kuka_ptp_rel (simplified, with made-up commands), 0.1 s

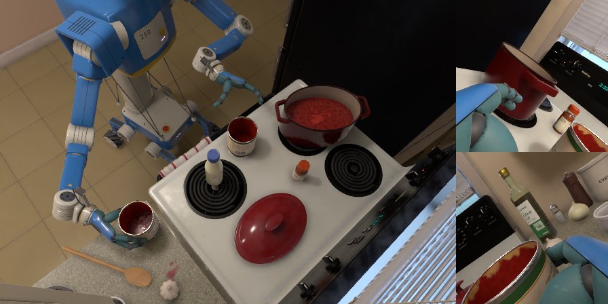R joints 8 43 46 81 -91 65 -151, 549 -583 69, 62 76 -20, 77 -63 0, 96, tips 16 -13 123, 22 106 124, 5 101 126. L joints 47 25 -54 122 -16 -82 146, 573 -76 90, 64 -74 -22, -76 -65 0, 96, tips 15 33 108, 21 -127 109, 4 -128 111. Torso joints 493. Base. Camera 882 -647 1048, -23 38 -90, 83 56 2

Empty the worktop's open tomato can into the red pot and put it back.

R: SET_thumb({thumb_x -0.9, thumb_y -10.3, thumb_z -6.4})
R: SET_index({index_x -0.8, index_y 14.0, index_z -9.3})
R: SET_middle({middle_x 0.0, middle_y 7.3, middle_z -6.0})
L: GRIP(95.5)
